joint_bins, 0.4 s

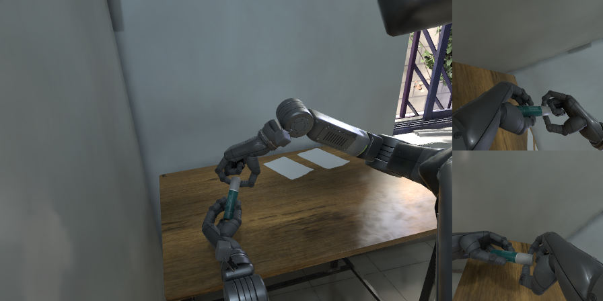R joints 60 60 -33 121 67 -71 29, 509 -221 180, 15 19 -97, 91 36 21, 9, tips 17 30 107, 18 62 108, 6 45 63, -10 44 56, -22 42 51. L joints 23 -5 -40 102 6 -18 106, 492 -176 158, 17 -95 28, -98 -13 15, 15, tips 15 -30 124, 24 -62 125, 6 -59 125, -10 -43 56, -22 -42 51. Torso joints 184. Camera 160 277 543, 54 -74 -40, -82 -56 -8

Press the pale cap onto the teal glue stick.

128 128 128 128 128 128 128 14 128 124 131 126 135 132 128 128 128 128 128 128 128 128 128 128 128 128 128 128 128 128 1 128 128 128 128 128 128 128 128 128 128 128 128 128 128 128 128
